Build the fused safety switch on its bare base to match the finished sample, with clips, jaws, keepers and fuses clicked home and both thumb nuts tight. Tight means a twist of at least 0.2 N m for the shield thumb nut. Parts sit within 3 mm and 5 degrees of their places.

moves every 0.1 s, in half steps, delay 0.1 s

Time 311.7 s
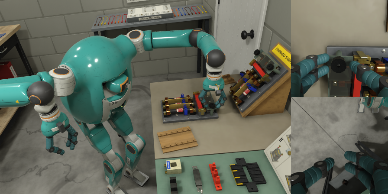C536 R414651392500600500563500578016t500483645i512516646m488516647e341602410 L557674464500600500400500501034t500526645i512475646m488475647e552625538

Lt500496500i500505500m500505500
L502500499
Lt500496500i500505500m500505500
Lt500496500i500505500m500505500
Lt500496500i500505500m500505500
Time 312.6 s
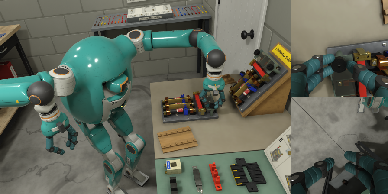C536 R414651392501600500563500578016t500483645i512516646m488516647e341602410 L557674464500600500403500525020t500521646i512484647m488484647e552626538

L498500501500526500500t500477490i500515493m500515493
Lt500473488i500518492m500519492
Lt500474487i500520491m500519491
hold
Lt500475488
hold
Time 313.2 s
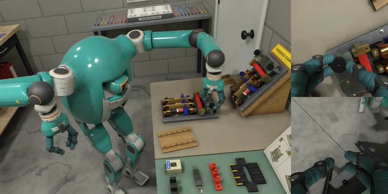C536 R414651392500600500563500578016t500483645i512516646m488516647e341602410 L557674464500600500410500544017t500518645i512484646m488485646e552626538

L501496497
hold
Lt500474487i500521491m500520491
Lt500472485i500522490m500521490
hold
L502498499500528500500t500472486
L502498499498574501500
L502496499498582501500e500494500
L499496498500546500500m500517492
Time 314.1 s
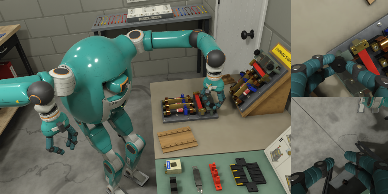C536 R414650392501600500563500578016t500483645i512516646m488516647e341602410 L557674465500600500424500565015t500518645i512484646m488487645e552626538

L498496496500514500500
hold
hold
L499496498500552500500
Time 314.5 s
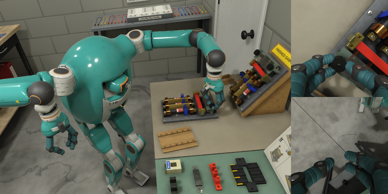C536 R414651392500600500563500578016t500483645i512516646m488516647e341602410 L557674465500600500438500578014t500517645i512484646m488488645e552626538

L499496498500594500500
L498496496498572501500i500524489m500515493
L496498495499530503500t500474486i500526488m500512495
hold
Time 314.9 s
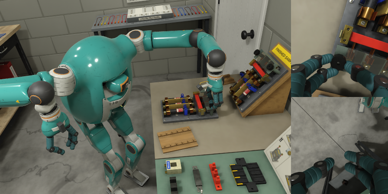C536 R414651392500600500563500578016t500483645i512516646m488516647e341602410 L558674465501600500473500596012t500516644i512482647m488492644e552626539

Li500528487m500508496
Lt500481491i500521491m500506497
L497496497t500493498i500508498m500502499
L499496498t500501500i500499500m500499500
L500498500t500502500i500498500m500498500
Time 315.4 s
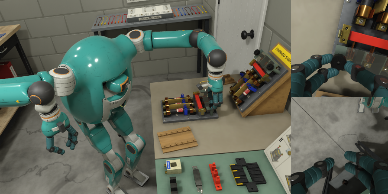C536 R414651392500600500563500578016t500483645i512516646m488516647e341602410 L558674465500600500478500598012t500516644i512481647m488492644e552626538

L500496500t500503500i500497500m500497500
L499490498t500503500i500496500m500496500
L500480500t500504500m500490501
L505474511500498500500t500506500i500497499m500484501
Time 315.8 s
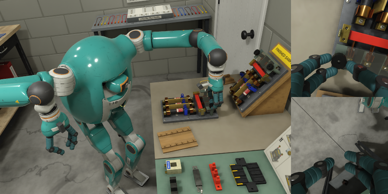C536 R414651392500600500563500578016t500483645i512516646m488516647e341602410 L559673465500600500479500598019t500520645i512478647m488489644e552626538

L513472529500492500500m500488501
L525470557500486500500m500493501
L540470585502480499500i500499500m500498501e506476578
L549472603502476499500e503474591
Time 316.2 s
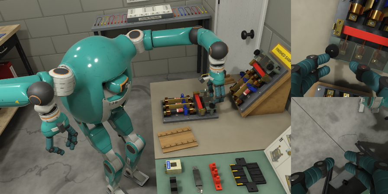C536 R414651392501600500563500578016t500483645i512516646m488516647e341602410 L561667471500600500473500596033t500525645i512475646m488476646e553623544

L556478609500474500500e496478600
L561484609500474500500
L565488609500472500500
L569492607501472502500
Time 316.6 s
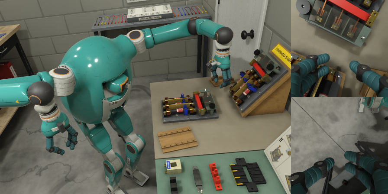C536 R414651392501600500563500578016t500483645i512516646m488516647e341602410 L573662494500600500456500590034t500526645i512475646m488475646e552618564

L572496604502472499500
L575500602502472499500
L578504599502474499500
L583510595500474500500
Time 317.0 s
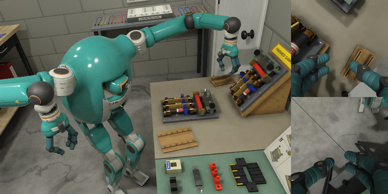C536 R414651392501600500563500578016t500483645i512516646m488516647e341602410 L588661517500600500438500579034t500526645i512475646m488475646e549616579

L584518592500472500500e493498514
L585528589502472499500
L584536583501476497500
L574556570501480497500
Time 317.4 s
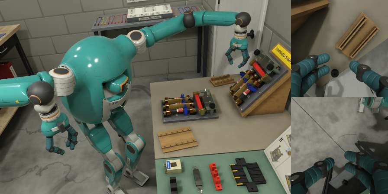C536 R414650392501600500563500578016t500483645i512516646m488516647e341602410 L606665537499600500423499564034t500526645i512475646m488475646e547617582

L562566556502482499500
L541564534502488499500
L519550514
L503526503
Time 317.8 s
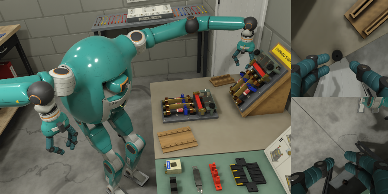C536 R414651392500600500563500578016t500483645i512516646m488516647e341602410 L619677550499600500416499554034t500526645i512475646m488475646e550623577

L500508500
hold
hold
hold
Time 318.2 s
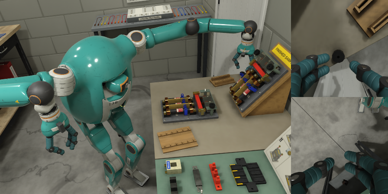C536 R414651392501600500563500578016t500483645i512516646m488516647e341602410 L620681550500600500416500554034t500526645i512475646m488475646e550624577

hold
L501510497
L500522496497502499500
L500534496
L500536500500502500500
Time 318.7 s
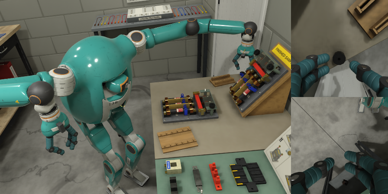C536 R414651392500600500563500578016t500483645i512516646m488516647e341602410 L620683550500600500416500554034t500526645i512475646m488475646e550625577

L500526500
L500514500
L500506500
L500502500
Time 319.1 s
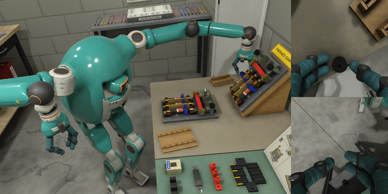C536 R414651392500600500563500578016t500483645i512516646m488516647e341602410 L620689549500600500416500555034t500526645i512475646m488475646e550628577

hold
Lt500497500i500503500m500504500
Lt500489500i500511500m500512500
Li500511500m500511500
Lt500498500i500502500m500502500
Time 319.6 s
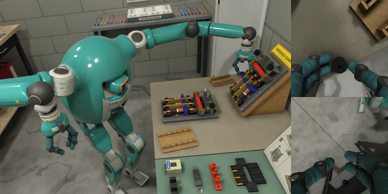C536 R414651392500600500563500578016t500483645i512516646m488516647e341602410 L620689549500600500416500555022t500520645i512481646m488481647e550628577

Lt500496498i500503498m500503498
Lt500493497i500504498m500504498
hold
Li500505499m500505499
hold
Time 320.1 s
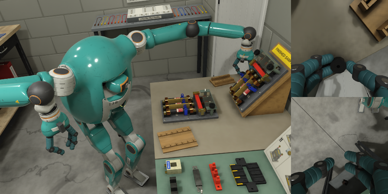C536 R414651392500600500563500578016t500483645i512516646m488516647e341602410 L620689549500600500416500555019t500518645i512482646m488483646e550628577

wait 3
L500502500
hold
hold
L497484497500498500500
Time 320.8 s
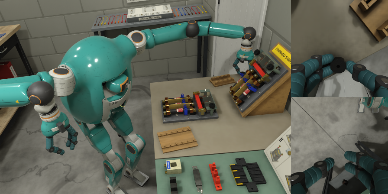C536 R414651392501600500563500578016t500483645i512516646m488516647e341602410 L620689549500600500416500555019t500518645i512482646m488483646e550628577

L490466493500492500500
L473452479500478500500
L452448460500462500500e490460526
L432450445500444500500e487458530
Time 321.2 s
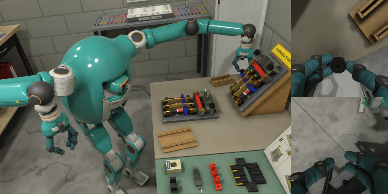C536 R414651392500600500563500578016t500483645i512516646m488516647e341602410 L617683547500600500412500548019t500518645i512482646m488483646e549625579

L419456435500432500500
L412462429500428500500
L410468430500426500500
L410472428498426501500
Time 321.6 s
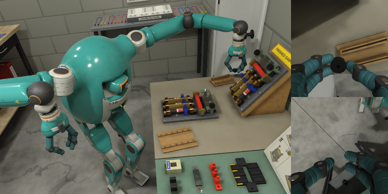C536 R414651392500600500563500578016t500483645i512516646m488516647e341602410 L601673534501600500400501504019t500518645i512482646m488483646e546617585

L410474428499426503500
L410480428501426502500
L411482427500426500500
L411486427500426500500
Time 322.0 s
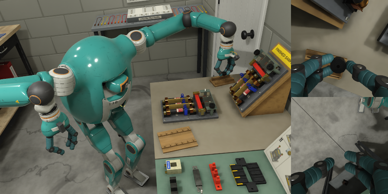C536 R414651392500600500563500578016t500483645i512516646m488516647e341602410 L581668518500600500412501452019t500518645i512482646m488483646e546616584

L413488431498428501500e514498463
L423494438498434501500e513496464
L436500447498444501500
L454508464501460502500
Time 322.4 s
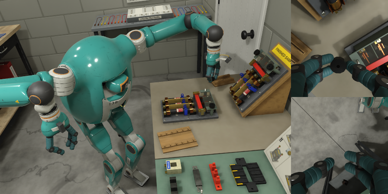C536 R414651392500600500563500578016t500483645i512516646m488516647e341602410 L563665504501600500447500415019t500518645i512482646m488483646e549615577

L471510478501476502500
L487508490501488502500
L497504497
hold
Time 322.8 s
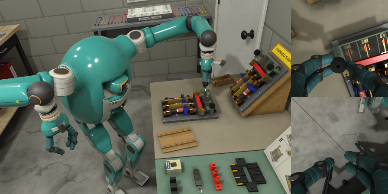C536 R414651392500600500563500578016t500483645i512516646m488516647e341602410 L556667498500600501466500406019t500518645i512482646m488483646e551617572

L500500500498500501500
hold
hold
L501512502
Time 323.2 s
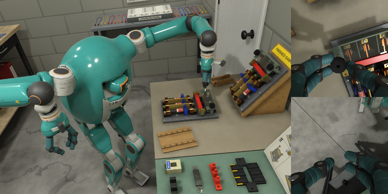C536 R414651392501600500563500578016t500483645i512516646m488516647e341602410 L556667498499600500466500406019t500518645i512482646m488483646e551617572

L501526502
L501530502
L500528500
L500520500
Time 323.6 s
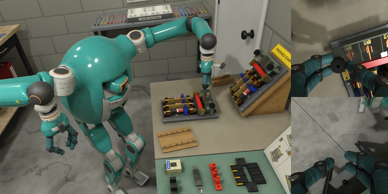C536 R414651392500600500563500578016t500483645i512516646m488516647e341602410 L556671498499600500466500406019t500518645i512482646m488483646e551618572

L500512500
hold
hold
L500502500500544500500t500489496i500508497m500508497
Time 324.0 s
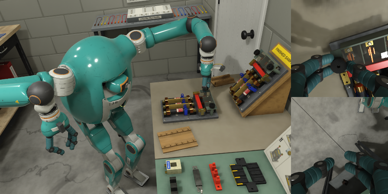C536 R414651392501600500563500578016t500483645i512516646m488516647e341602410 L556674498499600500466500406019t500519645i512482646m488483646e551619572

L500502500500588500500t500486495i500510496m500510496
L501502502500612500500
L501502502498618501500i500511497e499498503
L501502502498620501500m500509497
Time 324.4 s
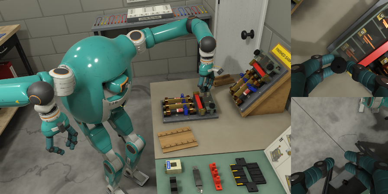C536 R414651392501600500563500578016t500483645i512516646m488516647e341602410 L556674498500600500423500436017t500518645i512483646m488485646e551620572

L501502502500620500500
L501502502500622500500
L500502500500622500500
L501502502500620500500e500500500
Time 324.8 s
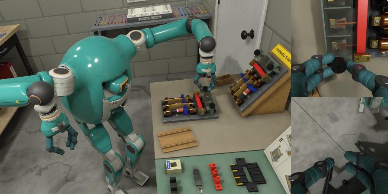C536 R414651392501600500563500578016t500483645i512516646m488516647e341602410 L556674498500600500402500519017t500518645i512483646m488485646e551621573

L501502502501622502500
L501502502501622502500
L500502500499620503500
L500502500499620503500
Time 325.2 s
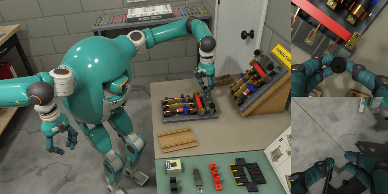C536 R414651392500600500563500578016t500483645i512516646m488516647e341602410 L556674499500600500454500589017t500518645i512483646m488484646e551621573

L500502500500622500500e500500500
L500502500500622500500
L500502500500622500500
L500502500500622500500
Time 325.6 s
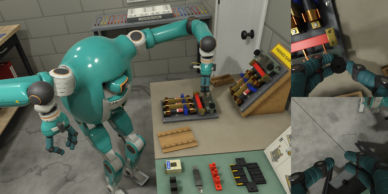C536 R414651392501600500563500578016t500483645i512516646m488516647e341602410 L556674499500600500540500592017t500518645i512483646m488484646e551622573

L500502500500622500500e500502500
L500502500501620502500
L500504500501620502500
L500504500500622500500
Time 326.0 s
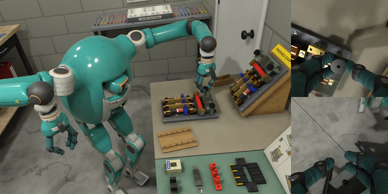C536 R414650392501600500563500578016t500483645i512516646m488516647e341602410 L557674498500600500596500526017t500518645i512483646m488484646e551623573

L500502500500622500500e501500497
L500502500500620500500
L500502500500620500500t500490496i500509497m500506498
L500502500500616500500t500497499i500503499m500502499
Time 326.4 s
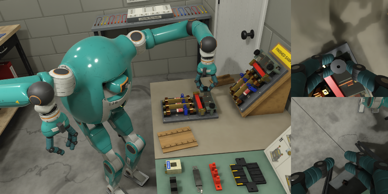C536 R414651392500600500562500578016t500483645i512516646m488516647e341602410 L556674498500600500581500441017t500518645i512483646m488484646e551624572

L500504500498602501500t500501500i500499500m500499500
L501502502498564501500t500502500i500498500m500498500
L501502502500524500500t500503500i500497500m500497500
Lt500504500i500496500m500496500
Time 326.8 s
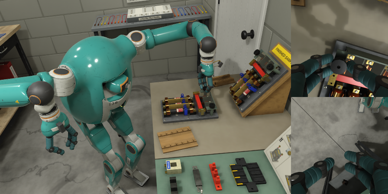C536 R414651392501600500563500578016t500483645i512516646m488516647e341602410 L556675498500600500524500403021t500520645i512481647m488483646e551625572

hold
L500498500500496500500
L500496500500482500500m500498500
L500496500500462500500i500499500m500498500e499490498
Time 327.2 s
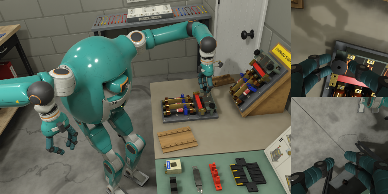C536 R414651392501600500563500578016t500483645i512516646m488516647e341602410 L556675498500600500523500403028t500523645i512478647m488479646e551625572

L500498500501428497500t500501500
L503498501501398497500m500498501
L501500502500384500500
L501500502500380500500
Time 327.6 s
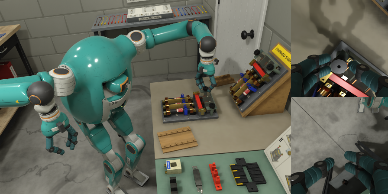C536 R414651392501600500563500578016t500483645i512516646m488516647e341602410 L556674498501600500567500426030t500524645i512477647m488477646e551624572

L501500502500380500500e499492503
L500500500499380498500
L500500500499380498500
L501500502500380500500
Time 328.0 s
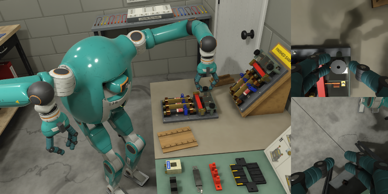C536 R414651392500600500563500578016t500483645i512516646m488516647e341602410 L557674498500600500600500505031t500524645i512477647m488476647e551623573

L499500503500378500500
L498500501500378500500e499492498
L498500501500380500500
L498500501500380500500
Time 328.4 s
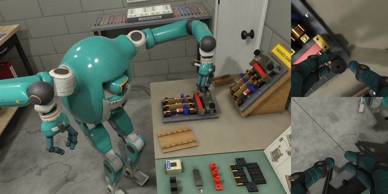C536 R414651392500600500563500578016t500483645i512516646m488516647e341602410 L556674499500600500567500574031t500524645i512477647m488476647e551622573

L498500501500380500500
L499500498500378500500e499492498
L499500498502380499500
L499500498501380497500
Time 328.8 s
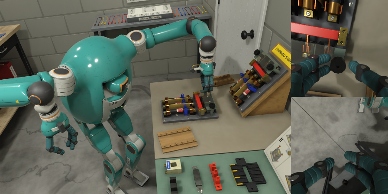C536 R414651392501600500563500578016t500483645i512516646m488516647e341602410 L556674499500600500474500596031t500524645i512477647m488476647e551621573

L498502501499380498500
L499500498499378498500
L499500498500380500500
L499500498500380500500e500494500
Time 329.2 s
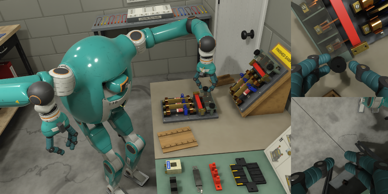C536 R414651392500600500563500578016t500483645i512516646m488516647e341602410 L556674499501600500409501540031t500524645i512477647m488476647e551621573

L500500500500378500500
L500500500499378498500
L502498499499380498500
L502500499500382500500t500497501i500504500m500505500e499492498
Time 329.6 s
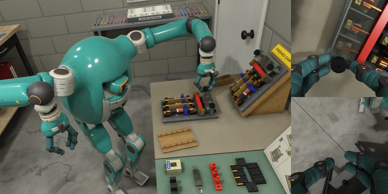C536 R414651392500600500563500578016t500483645i512516646m488516647e341602410 L556674498500600500411500454031t500524645i512477647m488476647e551620572

L502502499500396500500t500496501i500505500m500506500
L502500499500418500500t500496500i500505500m500506500
L500502500500452500500t500494500i500505500m500506500
L500500500500490500500t500499500i500505500m500506500
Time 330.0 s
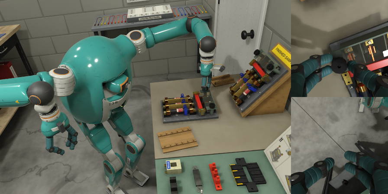C536 R414651392501600500563500578016t500483645i512516646m488516647e341602410 L556674498500600500467500406023t500521646i512481647m488481647e551619572

L500500500500546500500i500505500m500503500
L500500500500592500500t500495498i500502499m500503498
L498502501500614500500t500489496i500506497m500506497
L498502501500620500500t500484494i500510496m500510496e500500500
